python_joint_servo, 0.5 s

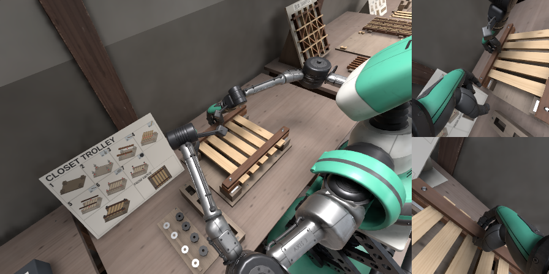R joints 112 0 -94 71 63 -73 71, 619 134 117, 0 2 -100, 100 10 0, 24, tips 15 26 125, 21 66 126, 4 65 125, -13 63 122, -28 61 109. L joints 96 86 -59 107 104 -74 -12, 507 347 217, 0 0 -100, -82 57 -1, 30, tips 15 -16 124, 15 -78 125, 6 -44 74, -10 -40 66, -21 -39 60. Torso joints 140. Base. Camera 127 580 758, 54 -41 -73, -69 -72 -10
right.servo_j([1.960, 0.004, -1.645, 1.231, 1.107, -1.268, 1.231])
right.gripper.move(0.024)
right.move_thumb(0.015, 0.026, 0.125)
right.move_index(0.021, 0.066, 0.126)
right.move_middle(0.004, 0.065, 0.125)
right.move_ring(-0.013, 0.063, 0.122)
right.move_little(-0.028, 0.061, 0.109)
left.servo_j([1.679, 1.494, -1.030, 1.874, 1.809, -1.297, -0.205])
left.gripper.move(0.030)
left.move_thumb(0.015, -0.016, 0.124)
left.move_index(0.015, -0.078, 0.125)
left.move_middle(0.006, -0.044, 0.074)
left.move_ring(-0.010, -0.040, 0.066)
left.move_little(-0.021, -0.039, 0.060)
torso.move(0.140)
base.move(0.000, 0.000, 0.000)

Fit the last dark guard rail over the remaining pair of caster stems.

right.servo_j([1.947, 0.005, -1.652, 1.235, 1.094, -1.259, 1.239])
right.gripper.move(0.010)
right.move_thumb(0.014, 0.050, 0.117)
right.move_index(0.020, 0.050, 0.121)
right.move_middle(0.004, 0.059, 0.123)
right.move_ring(-0.012, 0.060, 0.121)
left.gripper.move(0.033)
left.move_thumb(0.015, -0.012, 0.125)
left.move_index(0.015, -0.083, 0.126)
left.move_ring(-0.010, -0.041, 0.066)
